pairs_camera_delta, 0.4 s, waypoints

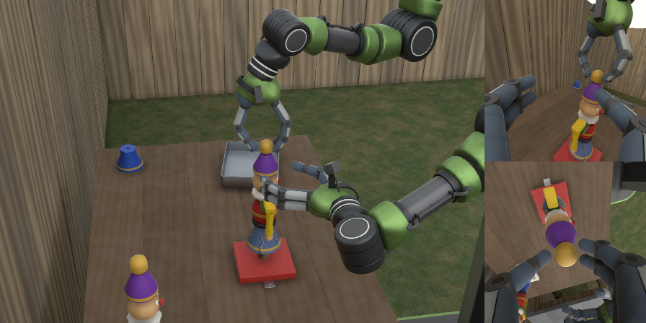R 49 -39 1341, 14 92 36, 99 -14 -5, 35, tips 0 -27 145, 12 25 146, -12 25 147. L 79 29 1225, -73 -36 58, 68 -38 62, 75, tips 0 47 146, 12 -45 147, -12 -45 147. Base. Camera 991, 0 -85 -52

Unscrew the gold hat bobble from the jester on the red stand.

R: position x=+1 y=+0 z=+0 rotation rx=+0.3 ry=+52.5 rz=+32.4 grip=-7 thumb thumb_x=+0 thumb_y=+7 thumb_z=+0 index index_x=+0 index_y=-8 index_z=+0 middle middle_x=+0 middle_y=-5 middle_z=+0 | L: position x=+0 y=+0 z=+0 rotation rx=-0.1 ry=+0.0 rz=+0.0 grip=+1 thumb thumb_x=+0 thumb_y=+0 thumb_z=+0 index index_x=+0 index_y=+0 index_z=+0 middle middle_x=+0 middle_y=+0 middle_z=+0 | base forward=+0 left=+0 turn_left=+0.0
